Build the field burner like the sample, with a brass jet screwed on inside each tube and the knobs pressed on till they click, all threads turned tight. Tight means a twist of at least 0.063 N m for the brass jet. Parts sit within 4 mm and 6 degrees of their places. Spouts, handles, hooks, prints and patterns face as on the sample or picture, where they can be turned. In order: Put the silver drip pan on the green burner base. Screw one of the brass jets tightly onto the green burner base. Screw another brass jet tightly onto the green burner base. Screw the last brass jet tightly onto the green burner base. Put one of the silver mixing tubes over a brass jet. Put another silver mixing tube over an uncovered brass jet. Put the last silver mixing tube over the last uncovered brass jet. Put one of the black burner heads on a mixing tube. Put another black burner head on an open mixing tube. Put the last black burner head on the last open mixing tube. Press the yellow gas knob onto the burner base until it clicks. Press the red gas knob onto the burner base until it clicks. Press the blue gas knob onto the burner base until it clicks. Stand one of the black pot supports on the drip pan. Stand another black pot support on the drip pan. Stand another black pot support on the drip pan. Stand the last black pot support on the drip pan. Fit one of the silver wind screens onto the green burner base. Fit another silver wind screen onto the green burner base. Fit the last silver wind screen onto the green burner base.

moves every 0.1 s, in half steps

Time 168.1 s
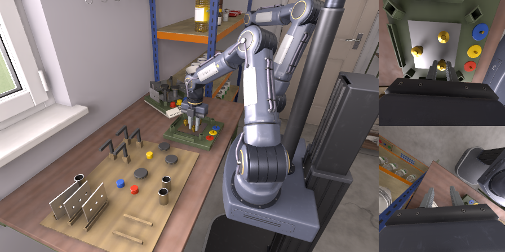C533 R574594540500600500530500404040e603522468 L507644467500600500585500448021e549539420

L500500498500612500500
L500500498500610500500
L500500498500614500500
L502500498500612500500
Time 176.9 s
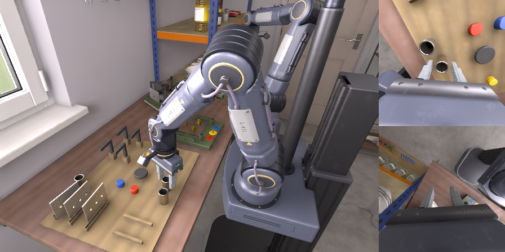C533 R574594540500600500530500404040e603522468 L483646385500600500427500569047e519528347

hold
L502502498
hold
L500500498500500500460
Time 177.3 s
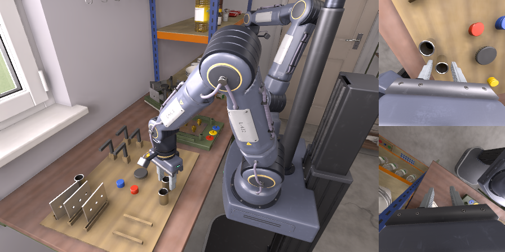C533 R574594540500600500530500404040e603522468 L483646385500600500428500569047e519529347

L500500500500500500460
L502500500500500500460
L502498500500500500460
L502498498500500500469
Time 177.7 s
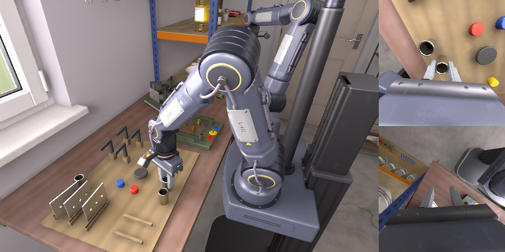C533 R574594540500600500530500404040e603522468 L483647385500600500428500569030e518529347

hold
L502490500
L502476502
L503468514
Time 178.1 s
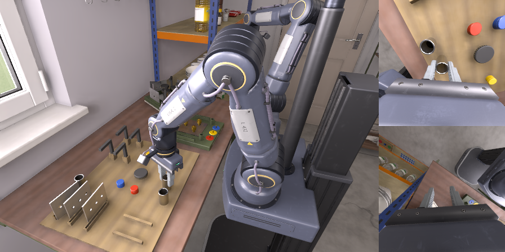C533 R574594539500600500530500404040e603522468 L483644385500600500427500569030e520528347

L506470534500498500500
L511474560500496500500
L514480581500496500500
L516482595500496500500
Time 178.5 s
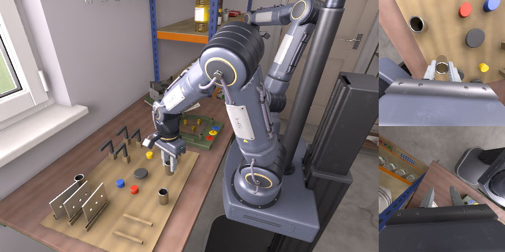C533 R574594540500600500530500404040e603522468 L485639399500600500426500567030e519528350

L516484599500494500500
L519482601502494500500
L519482601502494500500
L516482599e483506567
